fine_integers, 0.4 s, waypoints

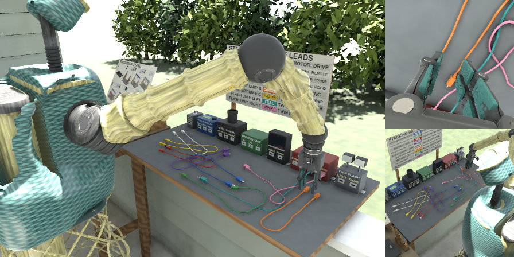R 690 -624 68, 8 1 -100, -14 99 0, 35. Base. Camera -338 -1051 739, 64 67 -38, 71 -70 -2
69019,-62370,6800,-2089,30495,135,3450,0,0,0

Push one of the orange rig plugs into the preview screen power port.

70400,-64409,6063,1008,30455,-39,3451,0,0,-2
